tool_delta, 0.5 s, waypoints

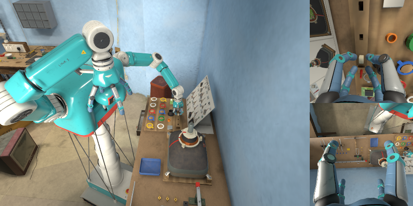R -150 388 492, 0 100 0, 80 -1 60, 126, tips 0 -73 123, 72 0 123, 0 72 123, -72 0 123. L 178 1027 1133, 8 100 0, -78 6 -63, 32, tips 0 23 123, 23 0 123, 0 -23 123, -22 0 123. Base. Camera 1806, -1 63 77, 100 1 0

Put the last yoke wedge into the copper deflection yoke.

R500500500 L501500512500500501498t500497500i498500500m500503500r502500500 B500500500
